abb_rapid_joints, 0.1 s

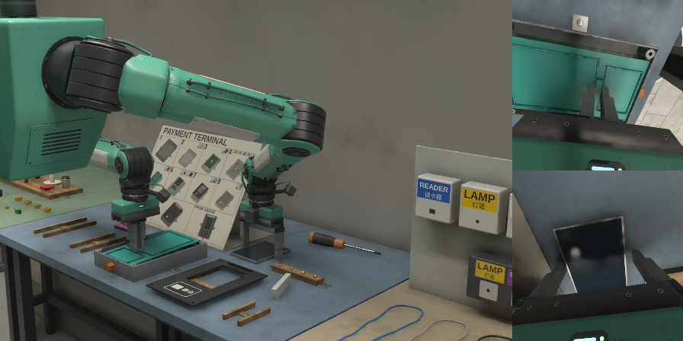R joints 72 30 -106 84 -105 64 -118, 595 -153 15, 0 0 -100, -2 -100 0, 110. L joints 51 21 -95 119 49 -93 9, 324 10 53, 0 2 -100, -100 1 0, 10. Torso joints 784. Base. Camera -654 -1344 638, 70 68 -23, 70 -72 0
T_ROB_R: MoveAbsJ [71.9,29.6,-105.6,84.1,-104.9,64.3,-118.5], vmax, fine, tool0;
T_ROB_R: g_MoveTo 109.8;
T_ROB_L: MoveAbsJ [50.9,21.0,-94.8,119.3,49.1,-93.0,8.7], vmax, fine, tool0;
T_ROB_L: g_MoveTo 9.6;
Set_torso [784.4];
Set_base [0.0,0.0,0.0];

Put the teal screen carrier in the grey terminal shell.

T_ROB_L: MoveAbsJ [50.7,21.2,-94.6,118.6,49.8,-92.6,8.1], vmax, fine, tool0;
T_ROB_L: g_MoveTo 0.0;
